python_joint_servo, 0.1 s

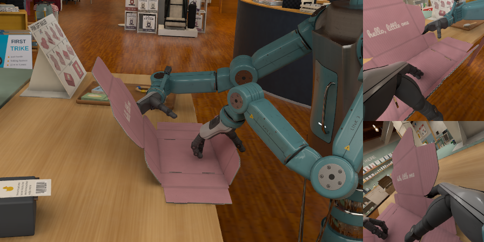R joints 57 13 -6 35 85 -83 -8, 597 -133 841, -44 85 -29, 90 40 -17, 96, tips 15 -12 123, 21 108 124, 4 106 125. L joints 28 17 -34 119 34 -88 45, 415 29 814, -31 -40 -86, -94 25 22, 96, tips 16 13 123, 21 -105 124, 6 -103 125. Torso joints 247. Base. Camera 578 1314 1310, -4 -95 -31, -100 2 6
right.servo_j([1.001, 0.224, -0.102, 0.612, 1.475, -1.452, -0.145])
right.gripper.move(0.096)
right.move_thumb(0.015, -0.012, 0.123)
right.move_index(0.021, 0.108, 0.124)
right.move_middle(0.004, 0.106, 0.125)
left.servo_j([0.492, 0.305, -0.592, 2.081, 0.599, -1.530, 0.783])
left.gripper.move(0.096)
left.move_thumb(0.016, 0.013, 0.123)
left.move_index(0.021, -0.105, 0.124)
left.move_middle(0.006, -0.103, 0.125)
torso.move(0.247)
base.move(0.000, 0.000, 0.000)

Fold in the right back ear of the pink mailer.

right.servo_j([0.906, 0.252, -0.071, 0.752, 1.488, -1.428, -0.113])
right.move_thumb(0.016, -0.012, 0.124)
right.move_index(0.021, 0.108, 0.123)
right.move_middle(0.004, 0.107, 0.125)
left.servo_j([0.493, 0.303, -0.594, 2.059, 0.610, -1.532, 0.777])
left.move_thumb(0.014, 0.010, 0.123)
left.move_index(0.021, -0.105, 0.125)
left.move_middle(0.002, -0.110, 0.125)
